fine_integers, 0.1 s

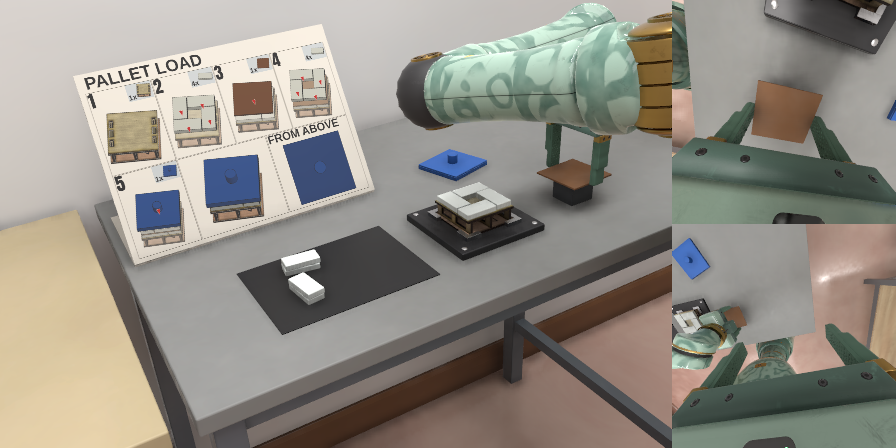R 425 -181 345, 0 0 -100, 0 -100 0, 110. L 405 26 54, 0 0 -100, 100 3 0, 79. Camera -325 794 539, 79 -37 -48, -47 -88 -9
42538,-18121,34511,-31414,-5,23,11000,40517,2606,5405,-21822,-22593,-66,7899

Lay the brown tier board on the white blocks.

42510,-18095,34529,-31416,-6,10,11000,40730,4367,7859,-21917,-22494,-61,7311
